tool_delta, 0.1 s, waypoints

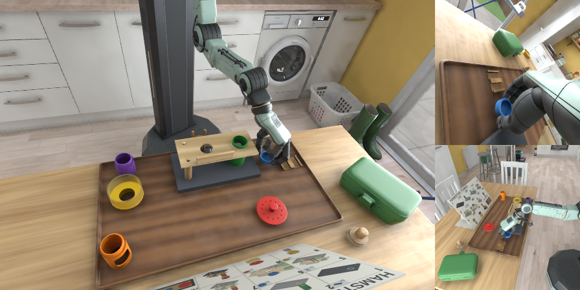R 229 610 536, -12 98 -18, 81 -1 -58, 42, tips 20 25 148, 30 87 150, 8 86 150, -13 50 70. Base. Camera 659, 6 73 68, 100 -9 0

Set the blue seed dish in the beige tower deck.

R473487421497500484486t501517497i499490498m500491498r500503497 B500500500
